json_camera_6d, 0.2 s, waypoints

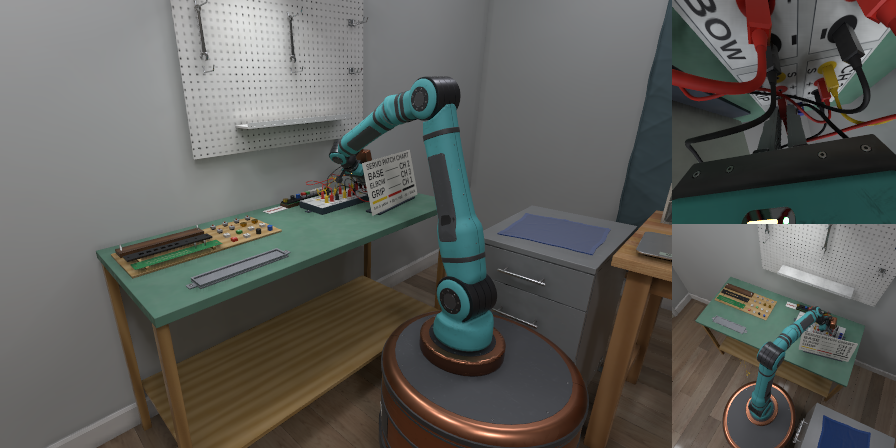R 130 -188 1770, 49 50 71, -73 -21 65, 10. Base. Camera 1252, -2 -94 -34
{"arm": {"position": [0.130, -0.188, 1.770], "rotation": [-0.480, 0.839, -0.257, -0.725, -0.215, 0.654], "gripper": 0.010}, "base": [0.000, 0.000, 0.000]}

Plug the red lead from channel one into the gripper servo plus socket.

{"arm": {"position": [0.131, -0.180, 1.773], "rotation": [-0.472, 0.847, -0.244, -0.725, -0.215, 0.654], "gripper": 0.000}, "base": [0.000, 0.000, 0.000]}
